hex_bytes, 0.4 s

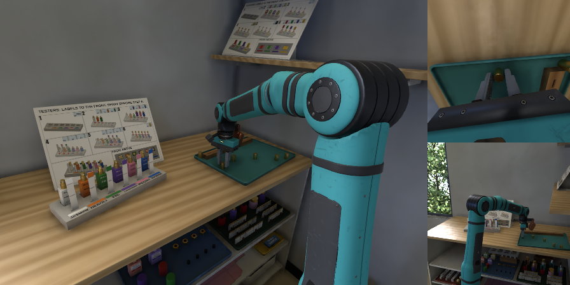R 65 453 865, 0 100 0, -79 0 61, 27. Camera 488, 2 38 92, 100 -5 0

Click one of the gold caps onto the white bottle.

8067FB8058088057FFFFF
